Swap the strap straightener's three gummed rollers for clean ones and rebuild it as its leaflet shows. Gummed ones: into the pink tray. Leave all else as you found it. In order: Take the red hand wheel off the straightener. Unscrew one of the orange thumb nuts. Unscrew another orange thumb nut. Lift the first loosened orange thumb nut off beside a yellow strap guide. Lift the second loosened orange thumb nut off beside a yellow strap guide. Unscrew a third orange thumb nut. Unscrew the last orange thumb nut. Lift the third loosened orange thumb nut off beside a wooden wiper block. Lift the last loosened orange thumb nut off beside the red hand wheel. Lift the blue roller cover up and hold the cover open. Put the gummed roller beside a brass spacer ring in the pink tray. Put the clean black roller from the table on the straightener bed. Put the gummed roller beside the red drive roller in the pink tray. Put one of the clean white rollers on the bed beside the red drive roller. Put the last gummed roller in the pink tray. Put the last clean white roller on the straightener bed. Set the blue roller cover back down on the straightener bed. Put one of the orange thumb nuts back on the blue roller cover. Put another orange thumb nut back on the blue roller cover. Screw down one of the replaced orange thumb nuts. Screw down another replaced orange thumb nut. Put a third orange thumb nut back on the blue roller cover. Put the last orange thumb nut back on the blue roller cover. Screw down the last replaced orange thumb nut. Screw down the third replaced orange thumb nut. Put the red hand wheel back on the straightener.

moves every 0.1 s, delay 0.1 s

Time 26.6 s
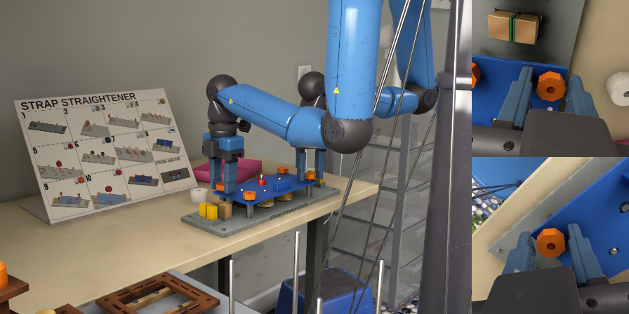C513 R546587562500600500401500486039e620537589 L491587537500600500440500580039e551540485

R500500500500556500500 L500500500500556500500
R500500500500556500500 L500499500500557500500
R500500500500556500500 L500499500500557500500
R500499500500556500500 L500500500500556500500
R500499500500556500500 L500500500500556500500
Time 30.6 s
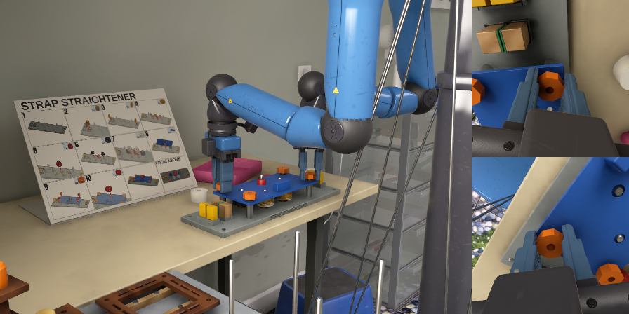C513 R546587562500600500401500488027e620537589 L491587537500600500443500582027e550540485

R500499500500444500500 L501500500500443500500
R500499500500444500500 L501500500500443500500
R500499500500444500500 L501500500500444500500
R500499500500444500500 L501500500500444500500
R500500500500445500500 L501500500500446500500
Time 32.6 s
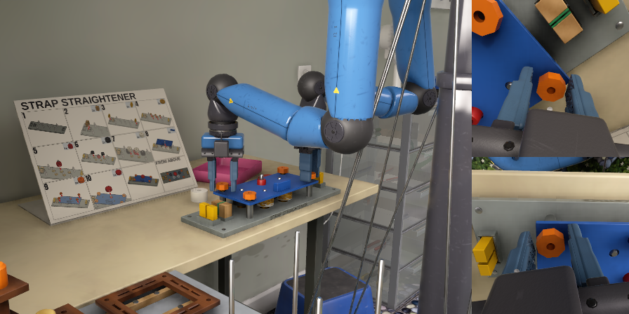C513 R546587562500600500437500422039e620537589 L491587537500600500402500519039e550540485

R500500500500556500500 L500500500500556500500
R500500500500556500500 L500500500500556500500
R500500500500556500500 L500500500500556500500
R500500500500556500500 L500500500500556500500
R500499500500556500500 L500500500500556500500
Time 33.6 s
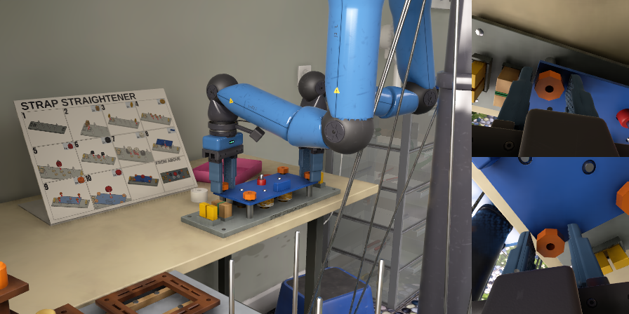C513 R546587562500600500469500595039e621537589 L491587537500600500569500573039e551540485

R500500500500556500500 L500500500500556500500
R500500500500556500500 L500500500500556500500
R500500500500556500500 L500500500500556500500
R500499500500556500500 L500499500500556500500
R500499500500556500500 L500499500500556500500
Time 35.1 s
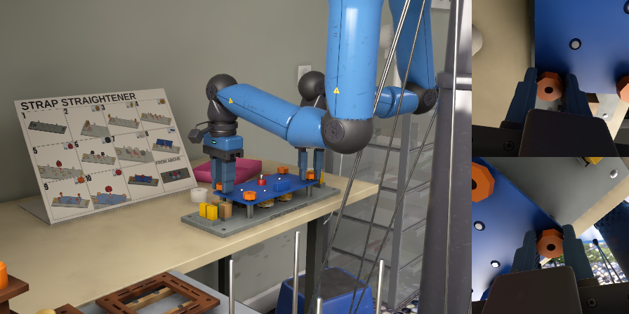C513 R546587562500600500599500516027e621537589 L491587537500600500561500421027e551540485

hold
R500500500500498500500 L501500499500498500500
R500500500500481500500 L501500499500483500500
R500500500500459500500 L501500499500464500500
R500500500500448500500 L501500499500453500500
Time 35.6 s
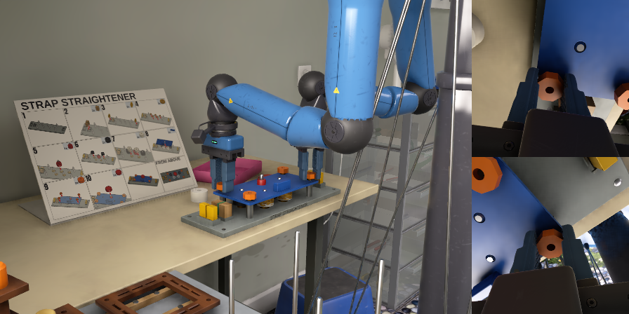C513 R546587562500600500593500536027e621537589 L491587537500600500575500433027e551540485

R500500500500446499500 L501500499500451500500
R501500500500445499500 L501500499500451500500
R501500500500445500500 L501500499500450500500
R501500500500445500500 L501500499500450500500
R501500500501445500500 L501500499500451500500
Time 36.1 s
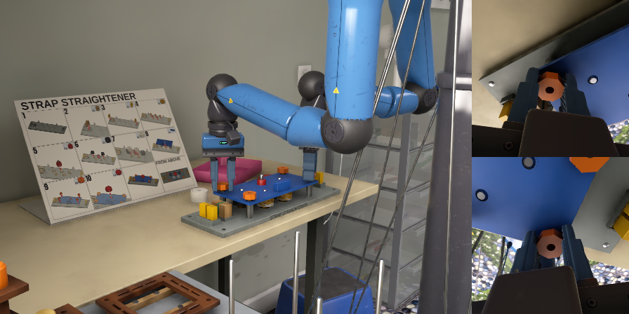C513 R546587562499600500516500599027e621537589 L491587537500600500598500520027e551540485

R501500500501445500500 L501500499500450500500
R501500500500445500500 L501500499500450500500
R501500501501445500500 L501500499500450500500
R501500501501445500500 L501500499500451500500
R501500501501445500500 L501500499500451500500
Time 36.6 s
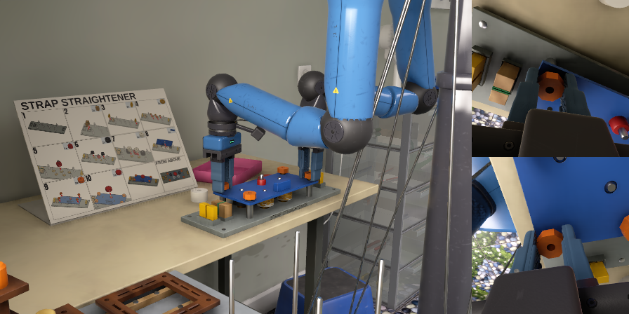C513 R546587561500600500423500563027e621537589 L491587537500600500542500591027e550540485

R501500501501445500500 L501500499500450500500
R500500501501444500500 L501500499500450500500
R500500501501445500500 L501500499500451500500
R500500501501445500500 L501500500500451500500
R500500501501445500500 L501500500500450500500
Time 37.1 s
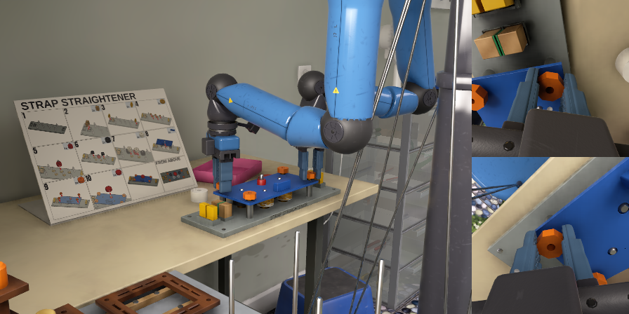C513 R546587561500600500407500464027e620537589 L491587537500600500453500588027e550540485

R500499501500445500500 L501499500500450500500
R500499501500445500500 L501498500500451500500
R500498501500445501500 L501498500500451500500
R500497501500447501500 L501497500500452500500
R500497500500464500500 L501497500500467500500
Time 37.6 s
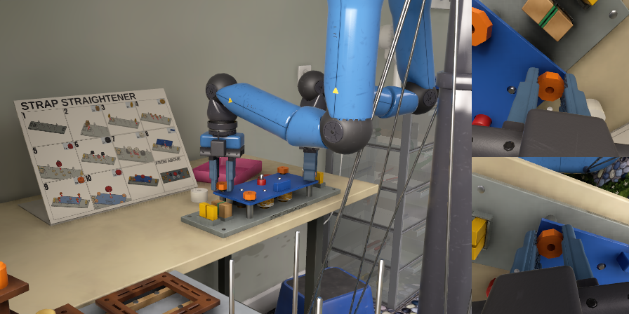C513 R546587562500600500484500401027e621537589 L491587537500600500401500514027e550540485

R500499500500486500500 L501499500500487500500
R499500500500497500500
R500500500
hold
R500495500 L500495500
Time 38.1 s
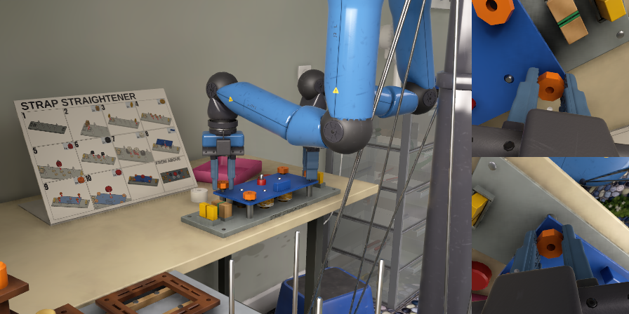C513 R546586562500600500506500400027e620537589 L491586537500600500400500494027e550540485

R500489500500501500500 L500489500500502500500
R501487501500518500500 L498486498500518500500
R502489501500539500500 L495487496500539500500
R504492502500550500500 L491490493500550500500
R506495504500552500500 L488493491500552500500
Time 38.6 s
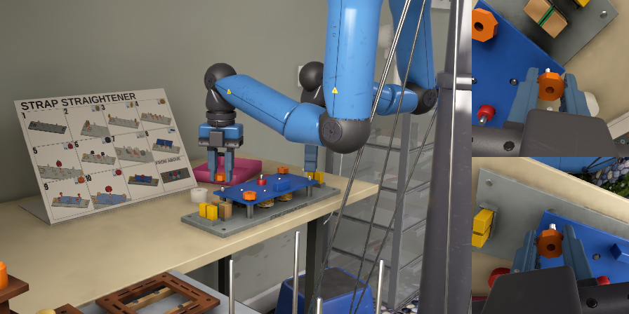C513 R547581562500600500468500405027e620537589 L490581536500600500405500532027e549540486

R507496506500552500500 L486497490500553500500
R507497506500552500500 L486500489500553500500
R508498506500552500500 L487503489499553500500
R509499507500552500500 L488505491499553501500
R509500507500552499500 L490508493500552501500
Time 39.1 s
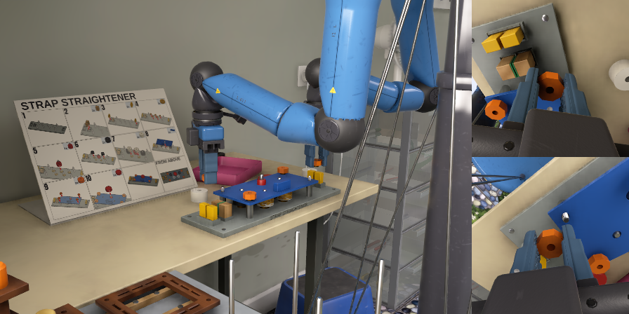C513 R551579565499600500403499475027e625536590 L482580530500600500477500597027e547540487

R509500507500552499500 L493511495500552500500
R509501506500552500500 L495514496500553500500
R508503506500552500500 L497516498500552500500
R506504505500552500500 L499518499500535500500
R506505504500552500500 L500519499500514500500
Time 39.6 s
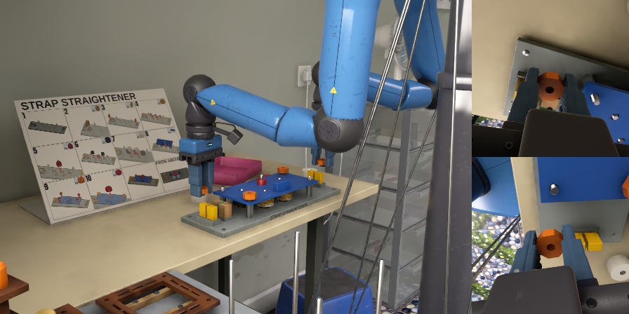C513 R555580569500600500427500568027e631534591 L479588528500600500566500575027e547540488

R506506504500552500500 L500519500
R504507503500552500500 L500518500
R503508502500552500500 L500514500
R502509502500552500500 L501510500
R502510502500553500500 L501506500
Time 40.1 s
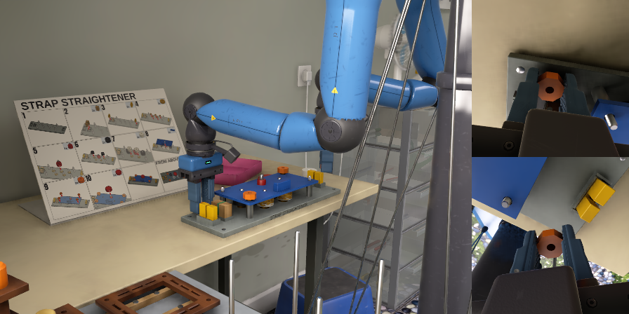C513 R558584570500600500517500599027e634533591 L479597528500600500571500571027e547540487

R501511501500551500500
R501514500500534500500
R500517500500513501500
R500518500
R500518500500500500500
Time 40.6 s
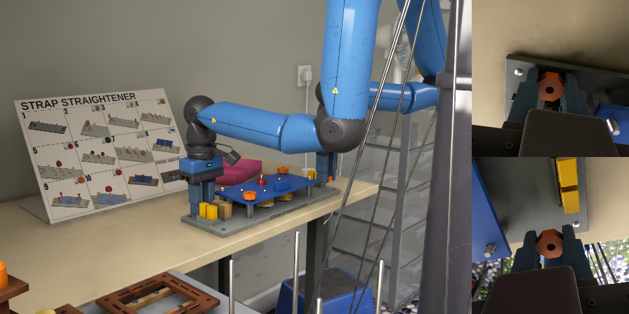C513 R558592571500600500570500571027e636532591 L479598528500600500571500571027e548540487

R500515500
R500510500
R500505500
hold
hold
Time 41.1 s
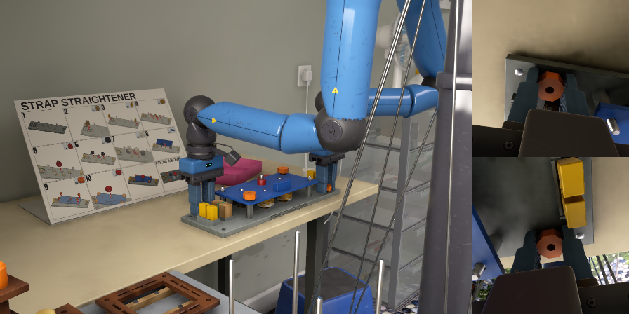C513 R558598571500600500570500571027e635532591 L479598528500600500571500571027e548540487

R500500500500500500515 L500500500500500501515
hold
hold
hold
hold
L499500499
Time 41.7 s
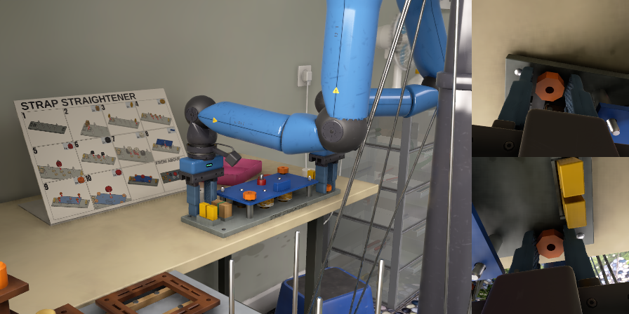C513 R558598571500600500570500571036e635532591 L480598528500600500571500571041e548540487

R501498500 L499497499
R500491500 L499490499
R499482500 L500482500
R500474500 L500475500
R499470500500509500500 L501471500500508499500
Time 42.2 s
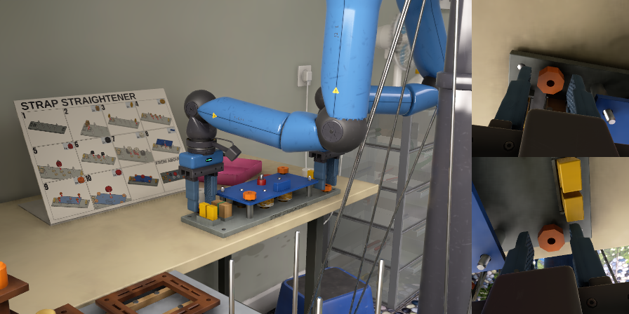C513 R558594571500600500570500571042e635532591 L479594528499600500570500571042e548540487

R495470501500529500500 L503473500499528499500
R488474502500545500500 L506478499499544500500
R480481504500550500500 L510483498500550500500
R473488506500551500500 L514487497500552500500
R467494507500552500500 L519491496500552500500
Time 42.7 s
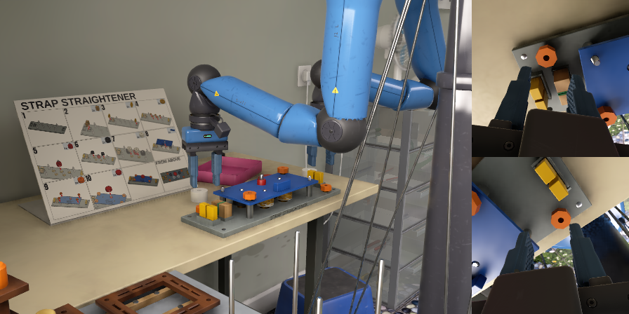C513 R553580572499600500598501521042e630535588 L482581528500600500598500521042e548540487

R464498507500552500500 L522495495500551500500
R465502507500552500500 L525498494500551499500
R468507507500551500500 L526500494499552499500
R476514506500551500500 L527501494500552500500
R485517503500542501500 L526502495500551500500
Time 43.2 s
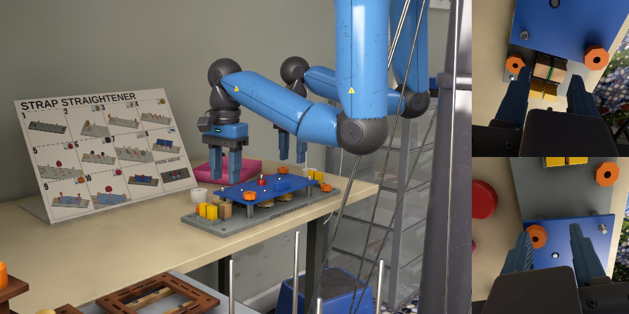C513 R535580576500600500571500430042e612539583 L494578525500600500572500430042e557540480

R494516501500522501500 L523504495500551500500
R499512500 L520508496500551500500
R500508500 L515513497500551500500
R500505500501500500500 L509516498500544500500
L504515499500523500500
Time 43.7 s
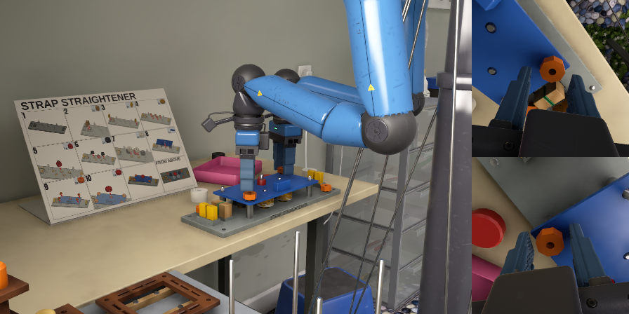C513 R531587577500600500539500408042e610540582 L506582522499600500482500402042e566537472

R500501500 L501512499
L500508500
L500505500500500500500
hold
hold
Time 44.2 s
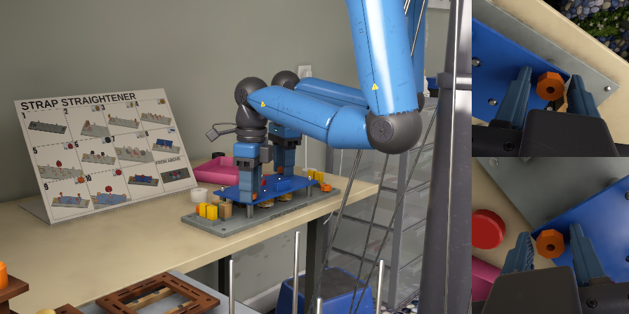C513 R531588577500600501539501408042e610540582 L507588522499600500462500408042e568537470

R500500500500500500460 L500500500500500500460
R500500500500500500460 L500500500500500500460
R500499500500500500460 L500500500500500500460
hold
L500500500500500500472
R500500500499500500472
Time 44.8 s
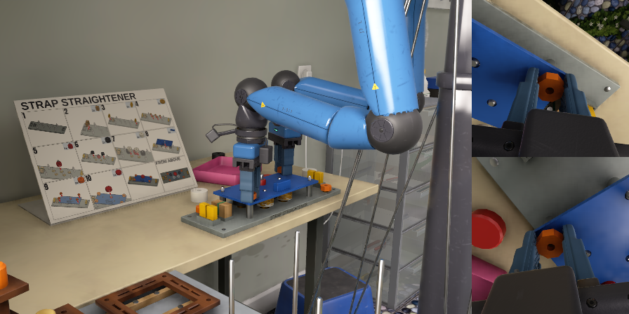C513 R531588577500600501539501408027e610540582 L507588522499600500462499408027e568537470

R500500499499498500500 L500500500500498499500
R500500500500481500500 L500500500500481499500
R500500500500460500500 L499500500501459500500
R500500500500449500500 L499499500501448500500
R501500500500446499500 L499499500500446500500
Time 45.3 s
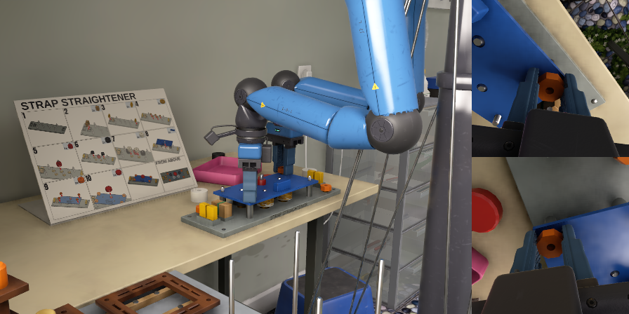C513 R530588577500600500572501430027e610540582 L507588522500600500502500400027e568537470

R501500500500446499500 L499499500501446500500
R501500500500446499500 L499499500501445500500
R501500500500446499500 L499499499500445500500
R501500500500446499500 L499499499500446500500
R501500500500446500500 L499499499500446500500
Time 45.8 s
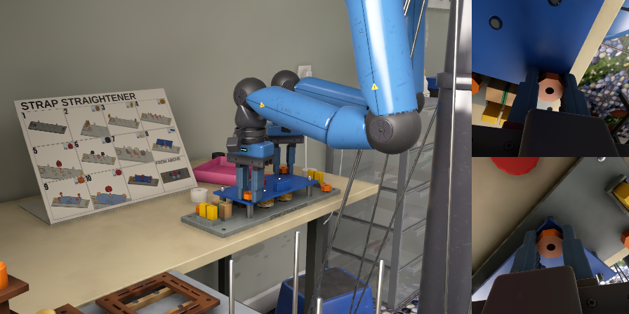C513 R530588577500600500597500525027e610540582 L507588522500600500587500450027e567537471

R501500500500446500500 L500499499500445500500
R501500500500446500500 L500499499500445500500
R501500500501445500500 L500499499500445500500
R501500500501446500500 L500499499500446500500
R501500500500446500500 L500499499500446500500
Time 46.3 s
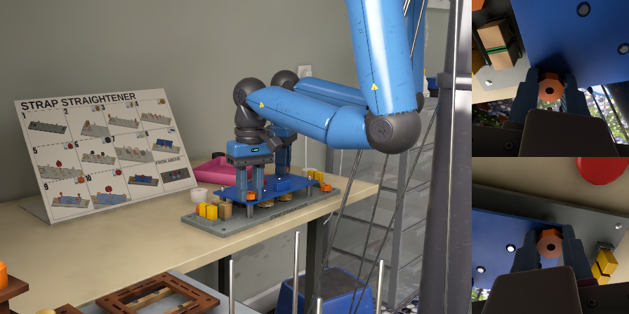C513 R530588577500600500528500596027e610540582 L507588522500600500587500549027e567537471

R501500500500446500500 L500499499500446500500
R501500500501446500500 L500499499500445500500
R501500500500446500500 L500499499500445500500
R501500500500446500500 L500499499500446500500
R501500500500446500500 L500499499500446500500
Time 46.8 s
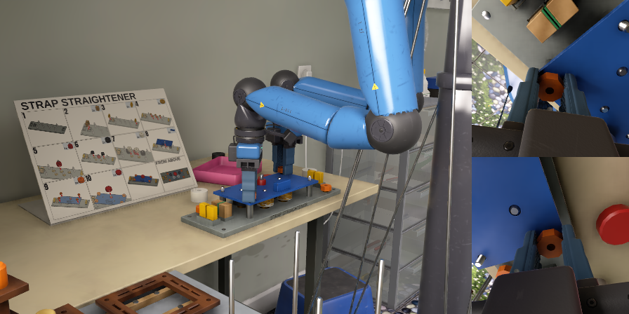C513 R530588577500600500432500573027e609540582 L506588522500600500502500600027e568537471

R501500501500446500500 L500500500500446500500
R501500501500446500500 L500500500500445500500
R501500501500446500500 L500500500500446500500
R501500501500446501500 L500499500500446500500
R501500501500446500500 L500499500500446500500
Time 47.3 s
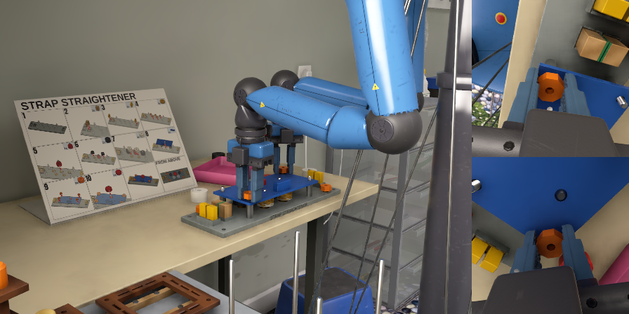C513 R530588577500600500402500480027e609540582 L507588522500600500416500554027e568537471

R501500500500446500500 L500499500500446500500
R501500500500446500500 L500499500500445500500
R500500500500446500500 L500499500500445500500
R500500500500447500500 L500499500500447500500
R500500500500464500500 L500499500500464500500
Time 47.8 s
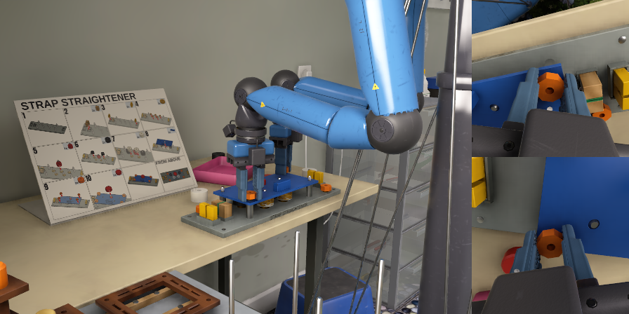C513 R531587577500600500466500406027e609540582 L507588522500600500411500455027e568537470

R500500500500486500500 L500500500500486500500
hold
hold
R500500500500500500512 L499500500500500500512
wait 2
R500500500
